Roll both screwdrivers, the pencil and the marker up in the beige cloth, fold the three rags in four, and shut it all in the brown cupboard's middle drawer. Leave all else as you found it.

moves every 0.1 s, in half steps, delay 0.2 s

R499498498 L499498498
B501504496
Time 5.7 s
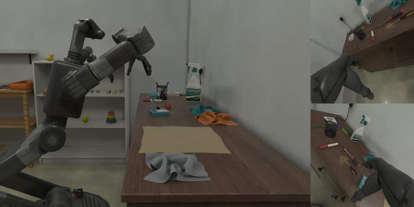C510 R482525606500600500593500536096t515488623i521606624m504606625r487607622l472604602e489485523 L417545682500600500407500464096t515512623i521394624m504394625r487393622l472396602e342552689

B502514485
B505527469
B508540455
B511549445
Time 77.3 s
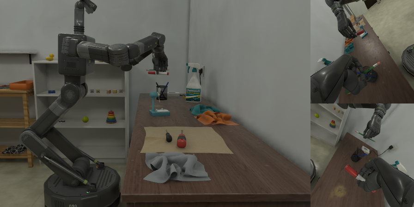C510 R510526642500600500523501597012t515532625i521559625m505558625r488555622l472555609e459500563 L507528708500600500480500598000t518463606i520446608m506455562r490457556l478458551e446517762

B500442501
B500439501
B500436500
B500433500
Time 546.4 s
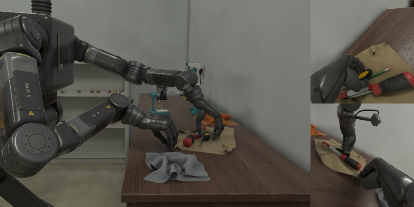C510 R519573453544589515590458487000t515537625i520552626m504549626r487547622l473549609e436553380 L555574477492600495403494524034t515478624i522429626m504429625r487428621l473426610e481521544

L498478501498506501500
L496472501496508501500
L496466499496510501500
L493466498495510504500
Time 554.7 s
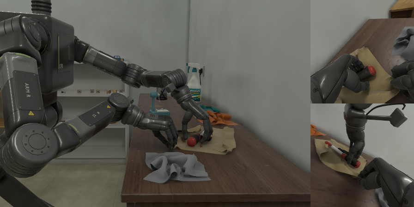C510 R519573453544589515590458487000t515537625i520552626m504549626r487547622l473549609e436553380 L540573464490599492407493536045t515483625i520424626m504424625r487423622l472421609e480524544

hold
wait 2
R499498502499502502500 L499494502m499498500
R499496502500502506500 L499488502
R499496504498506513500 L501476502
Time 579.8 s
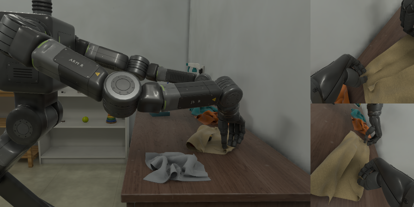C510 R566575455501600500547499588003t515538625i521557625m504555626r487553622l472558609e482526411 L583575507505600498406506533004t515463625i521444626m504444626r487445622l472441609e484515540

Rt500508499i500494499m500494499r500495500l500496500 L498496501t500495500i500507499m500506500r500506500l500505500
Rt501503499i500493499m500494499l500496500 Lt500495500i500506499r501506499l500505500
Ri500492499m501498499l500496500 Lt500493500m500505500l500505500
Rt501510497i499495498m501496498l500495500 Lt500492497i499505498m500502498l500505500
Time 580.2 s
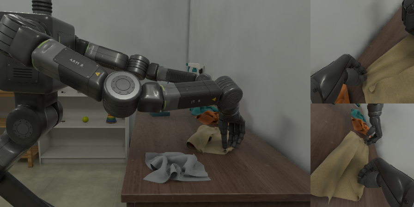C510 R566574455501600500547499588001t514538626i521555626m503553627r487548622l472554609e482526411 L583574507505600498406506533000t515462626i522448626m504449626r487451622l472446609e484514538

Rt502520494i499493497m501495497 Lt501484494i498510496m501505497
Rt503527490i499490495m500492496 Lt502476490i498514494m501507496
Rt503529490i499490495 L496498501t502475490i498515494
Ri499490495m501491496
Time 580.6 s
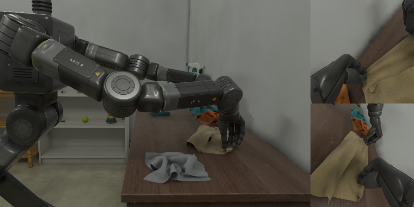C510 R566574455501600500547499588000t514537626i521551626m503553626r487547622l472549609e482526411 L583574507505600498406506533000t515461625i522449626m504450626r488453621l472451609e484514538

Ri499490495
Rt503528490i499489495
Ri499489495
Ri499489495
Ri499489495
R498498499i499489495
Ri499489495 L496496501
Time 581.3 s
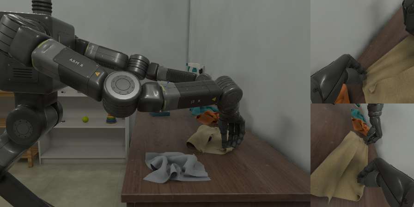C510 R566574455501600500547499588000t514538626i521551626m504554627r487547622l472549609e482526411 L583574506505600498406506533000t515461625i521449626m504450626r488453621l472451609e484514538

R498494501i499489495 L498494501
R500490500i499489495 L500490500
R502486499i499489495 L500484500
R502482499i499489495 L499480498
R502480499i499489495m501489495 L500480500
R502480499 L499482498
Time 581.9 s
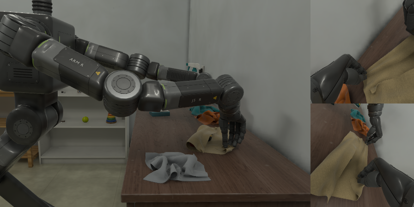C510 R566572455501600500547499588000t514538626i520551626m504554627r487547622l472549609e483525411 L584572506505600498406506533000t515461625i521449626m504450626r488453621l472451609e484513538

R501482498 L499482498
R502484499 L499484498
R502486499i499489495 L498484501
R500490500
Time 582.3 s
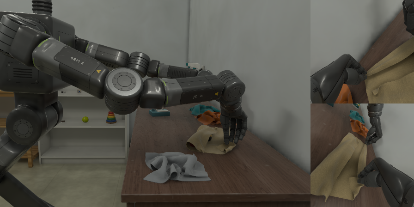C510 R567569454501600500547499588000t514538626i521551626m505554628r487547622l472549609e483524411 L585569506505600498406506533000t515461625i521449626m504450626r488453621l472451609e485511536

L497492503
Ri500489495
R498496501i500489495
hold
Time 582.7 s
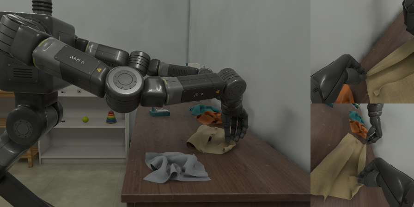C510 R567569454501600500547499588000t514538626i520551626m505554628r487547622l472549609e484523412 L585568506505600498406506533000t515461625i521449626m504450626r488453621l472451609e485510535

hold
R496498501t503528489
hold
R496496501
R496492501 L492494502
R494488502500502500500 L490488503
R490480501 L489482505
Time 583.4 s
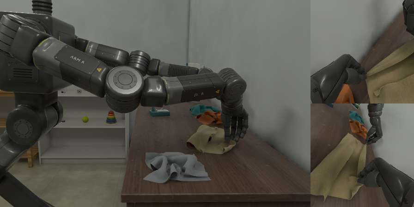C510 R567568454501600500547499588000t514538626i521551626m505554628r487547622l472549609e484523412 L585568506505600498406506533000t515461625i521449626m504450626r488453621l472451609e485510536

R486474502499504502500 L487478504
R486470502 L485474504
R485468504500504500500 L483472505
R485468504500504500500 L483472507502500501500
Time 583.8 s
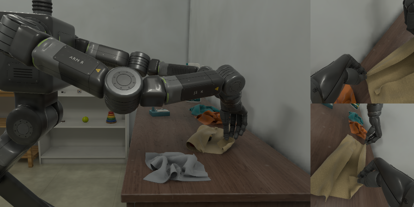C510 R566564455500600500549500587000t514538626i521551626m505554628r487547622l472549609e483523409 L583565506505600498406506533000t515461625i521449626m504450626r488453621l472451609e485511543

R481470506 L481474507
R479470506 L479474506e497492534
R477472507 L479476508
R477472507 L479476508
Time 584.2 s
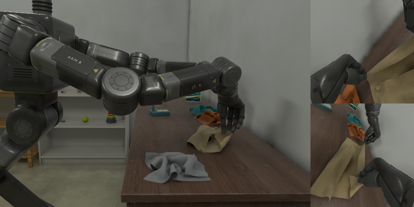C510 R563559456500600500550500586000t515538626i521551626m505554628r487547622l472549609e482524406 L580560507505600499406505533000t515461625i521449626m504450626r488453621l472451609e484511550

R477474507e496496485 L479476508
R477474507 L477478507
R475476507 L477478509
R473478508 L476482509
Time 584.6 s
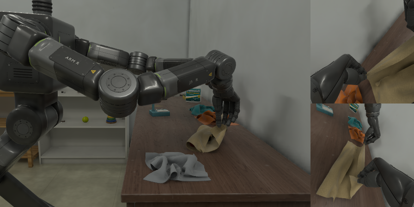C510 R559554457500600500550500586000t515538626i521551626m505554628r487547622l472549609e481524403 L577556509505600499406505533000t515461625i521449626m504450626r488453621l472451609e483510556

R471480508 L476482509
R471480508 L474484510
R469482509 L473484508
R469482509 L471486508
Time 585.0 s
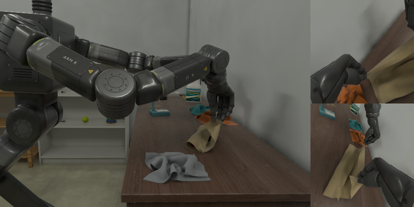C510 R554551458500600500550500586000t515538626i521551626m505554628r487547622l472549609e480525400 L573554510505600499406505533000t515461625i521449626m504450626r488453621l472451609e481510562

R471484508 L474486510
R473486508 L477488509
R479488506 L481490507
R485490504 L487492504
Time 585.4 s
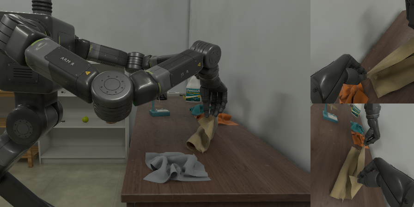C510 R548548460500600500550500586000t515538626i521551626m505554628r487547622l472549609e478526398 L568551512505600499406505533000t515461625i521449626m504450626r488453621l472451609e479510568

L492494502
hold
hold
hold
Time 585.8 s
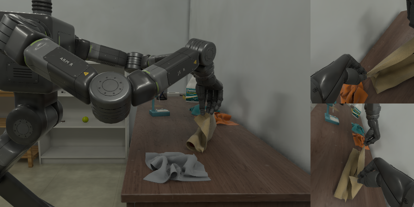C510 R547547461500600500550500586000t515538626i521551626m505554628r487547622l472549609e478526397 L566550512505600499406505533000t515461625i521449626m504450626r488453621l472451609e479510569

hold
hold
R494498502 L494498502
R490498503 L492498502
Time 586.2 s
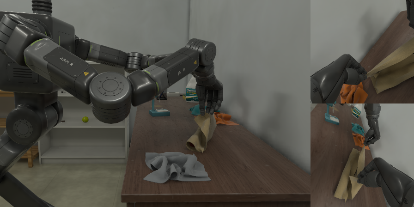C510 R547547461499600500550500586000t515538626i521551626m505554628r487547622l472549609e478526397 L566550512504600499406505533000t515461625i521449626m504450626r488453621l472451609e479510569

R485500504500498500500 L487500504
R481502506500496500500 L483502505501500502500
R475504507500494500500 L479504508
R473504508500494500500 L477504509501500504500
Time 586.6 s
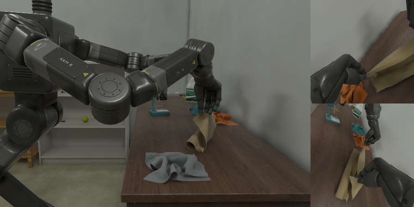C510 R545547462500600500549500587000t515538626i521551626m505554628r487547622l472549609e477527397 L564551513504600499406504533000t515461625i521449626m504450626r488453621l472451609e478511571

R471504508500494500500 L476504509501502504500
R471506508500496500500 L476504509501502504500
R471510508500496500500 L476506509501500504500
R473510508499496498500 L477508507
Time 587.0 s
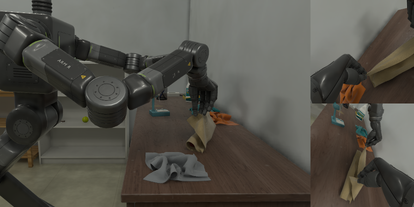C510 R539549463500600500546500589000t514538626i521551626m505554628r487547622l472549609e475529395 L559552515502600500406502533000t515461625i521449626m504450626r488453621l472451609e476512574

R475512507 L479510506
R477516507 L479514508e490502517
R477518507 L479516508
R477518507 L479516506
